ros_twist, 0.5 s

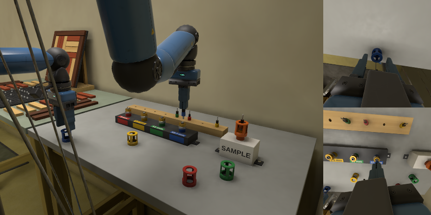R 473 -117 979, 0 0 -100, 25 -97 0, 2. L 210 198 910, 0 0 -100, -1 -100 0, 54. Base. Camera -167 -515 1203, 76 58 -30, 61 -79 0

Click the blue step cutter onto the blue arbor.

right_twist: {linear: {x: -0.007, y: 0.000, z: -0.010}, angular: {x: 0.00, y: 0.01, z: 0.03}}
right_gripper: {position: 0.000}
left_twist: {linear: {x: 0.000, y: 0.000, z: 0.000}, angular: {x: 0.00, y: 0.00, z: 0.00}}
left_gripper: {position: 0.054}
cmd_vel: {linear: {x: 0.000, y: 0.000}, angular: {z: 0.000}}
